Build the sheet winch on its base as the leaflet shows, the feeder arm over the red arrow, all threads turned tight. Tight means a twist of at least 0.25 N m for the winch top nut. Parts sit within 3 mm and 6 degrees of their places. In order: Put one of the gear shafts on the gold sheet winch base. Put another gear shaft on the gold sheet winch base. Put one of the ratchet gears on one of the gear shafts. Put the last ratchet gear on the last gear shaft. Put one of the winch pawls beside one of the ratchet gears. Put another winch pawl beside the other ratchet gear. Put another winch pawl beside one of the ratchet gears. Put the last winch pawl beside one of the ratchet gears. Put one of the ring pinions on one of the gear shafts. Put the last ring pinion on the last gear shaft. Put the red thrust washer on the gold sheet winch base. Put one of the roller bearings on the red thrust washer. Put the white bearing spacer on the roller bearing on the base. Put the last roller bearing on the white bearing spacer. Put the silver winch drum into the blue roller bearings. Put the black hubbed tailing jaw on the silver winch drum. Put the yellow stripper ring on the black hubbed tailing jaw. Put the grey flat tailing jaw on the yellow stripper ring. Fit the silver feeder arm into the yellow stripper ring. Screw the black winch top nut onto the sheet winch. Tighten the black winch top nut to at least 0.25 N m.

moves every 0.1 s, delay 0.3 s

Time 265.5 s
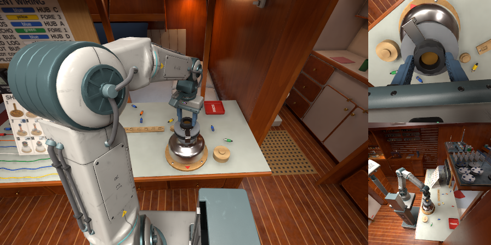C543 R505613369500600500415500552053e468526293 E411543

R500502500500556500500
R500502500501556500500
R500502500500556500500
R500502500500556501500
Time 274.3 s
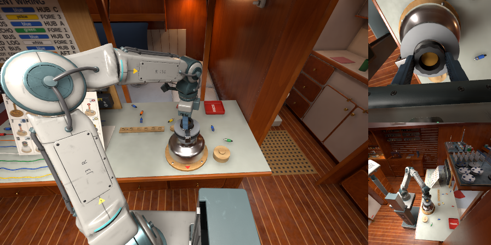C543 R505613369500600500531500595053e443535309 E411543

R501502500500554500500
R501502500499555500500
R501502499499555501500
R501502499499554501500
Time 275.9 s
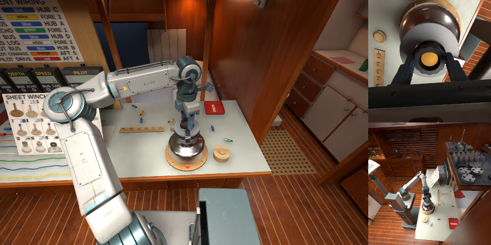C543 R505613369501600500541500409057e424567335 E411543

R500500500500482500500
R500500500500462500500
R500500500500449500500e505476483
R499500500500446500500
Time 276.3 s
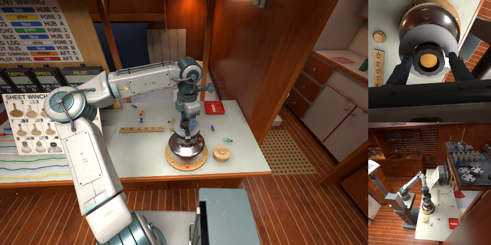C543 R505614369500600500542500409065e424567335 E411543

R499500500501446500500
R500499500501446500500e510474480
R500499499501446499500
R500500500500446499500
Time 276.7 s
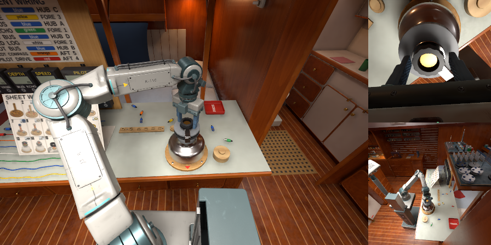C543 R505614369500600499588500453065e427558329 E411543

R500500500500446500500
R501499500501446500500e519477479
R500499500501446500500
R499500500500446500500
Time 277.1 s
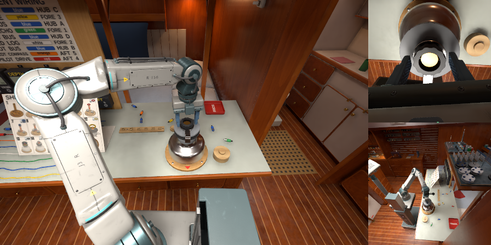C543 R505614369500600500596500529065e432547320 E411543

R500499500500446500500
R500499500500446500500
R499499500501446500500
R499500500501446500500
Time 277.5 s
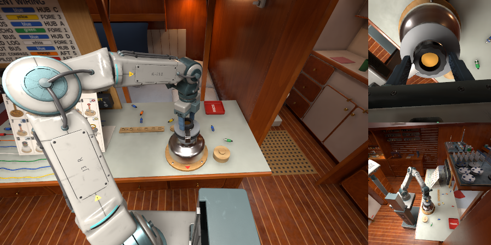C543 R505614369500600500547500588065e440538311 E411543

R500500500500447500500
R500500500500447499500e517493489
R500499500501446499500
R500499500501446500500
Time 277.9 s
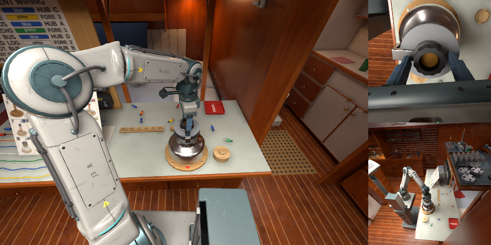C543 R505614369500600500471500596065e451531303 E411543

R501499499500446500500
R500500500500446499500
R499500500500446499500
R500500500500446500500
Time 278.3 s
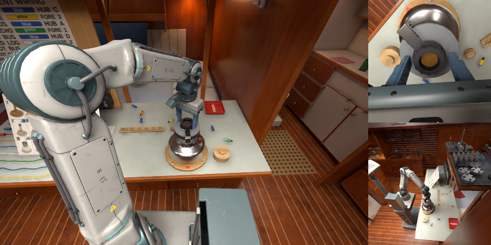C543 R505614369500600500412500548065e458528299 E411543

R500499500500446500500
R500500500500446500500
R500500500500446499500
R500500500500446499500
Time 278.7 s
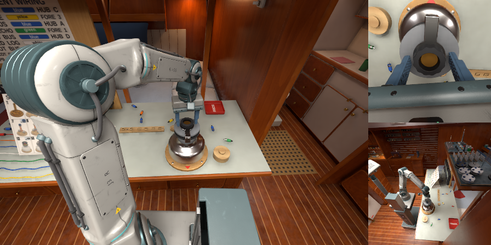C543 R505614369500600500404500471065e463527296 E411543

R500499500500446500500
R500499500500448500500
R500500500501464500500
R500500500500484500500
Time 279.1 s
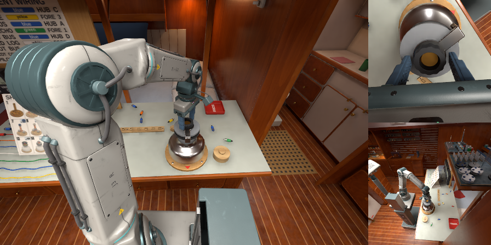C543 R505614369500600500453500412065e466526295 E411543

hold
R500500500
R500501500500501500460
R500500500500501500460
